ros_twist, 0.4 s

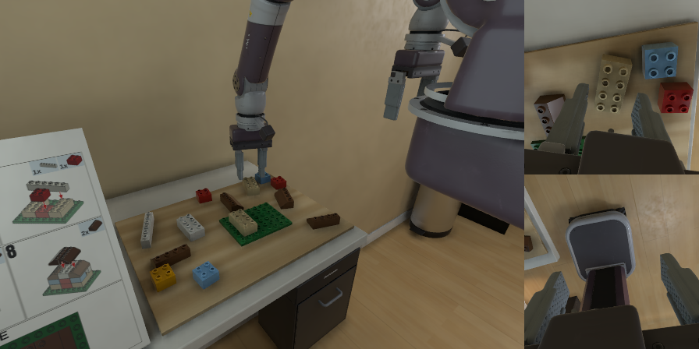R 330 -115 228, 0 0 -100, 0 -100 0, 94. L 530 169 59, -1 1 -100, -26 -97 -1, 46. Base. Camera -39 471 379, 77 -45 -45, -51 -86 1

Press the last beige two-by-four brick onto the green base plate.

right_twist: {linear: {x: 0.000, y: 0.000, z: 0.000}, angular: {x: 0.00, y: 0.00, z: 0.00}}
right_gripper: {position: 0.094}
left_twist: {linear: {x: -0.001, y: 0.004, z: -0.002}, angular: {x: 0.00, y: 0.00, z: 0.00}}
left_gripper: {position: 0.046}
cmd_vel: {linear: {x: 0.000, y: 0.000}, angular: {z: 0.000}}
